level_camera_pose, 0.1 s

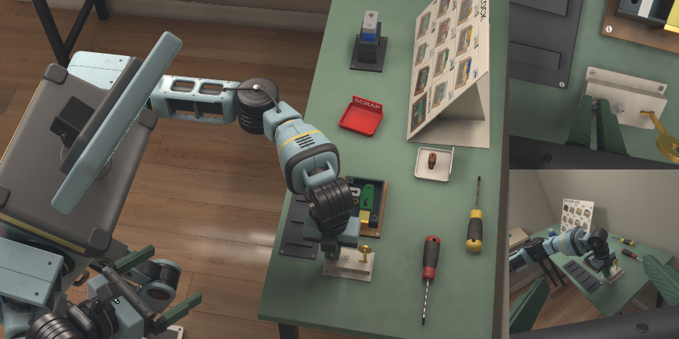R -235 1100 596, 70 29 65, 68 1 -74, 110. L 34 1474 838, 0 100 0, 98 0 -22, 8. Base. Camera 2355, -7 81 59, 100 9 0
R441775399570529565568501426110 L508869459500600500598500478008 B500500500

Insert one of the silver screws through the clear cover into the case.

L508867460500600500598500479000
